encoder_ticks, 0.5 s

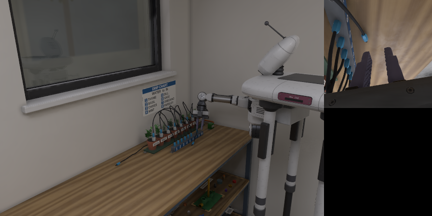R joints 59 95 -88 87 119 -92 89, 745 -68 974, -20 36 -91, -86 -50 -1, 23. Torso joints 646. Base. Camera -487 1255 1660, 75 -60 -28, -63 -77 -3
2716,3131,1047,3035,3407,996,3059,23,646,0,0,2048

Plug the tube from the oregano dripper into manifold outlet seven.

2719,3030,1019,2991,3466,1096,3136,23,644,0,0,2048
